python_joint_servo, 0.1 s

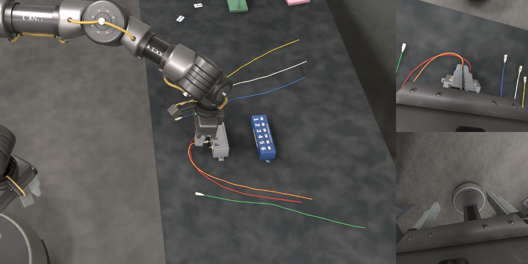R joints 138 -9 -133 104 -30 36 -156, 457 7 181, 0 0 -100, 0 -100 0, 110. L joints 99 28 -139 41 -70 44 -38, 627 467 38, -10 -7 -99, -61 80 0, 3. Torso joints 669. Camera 1084 -360 1229, -31 55 -78, 86 51 2
right.servo_j([2.413, -0.163, -2.315, 1.808, -0.530, 0.630, -2.724])
right.gripper.move(0.110)
left.servo_j([1.731, 0.481, -2.423, 0.708, -1.216, 0.766, -0.662])
left.gripper.move(0.003)
torso.move(0.669)

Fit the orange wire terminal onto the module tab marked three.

right.servo_j([2.412, -0.164, -2.316, 1.805, -0.530, 0.632, -2.726])
left.servo_j([1.717, 0.457, -2.468, 0.652, -1.200, 0.819, -0.677])
left.gripper.move(0.000)
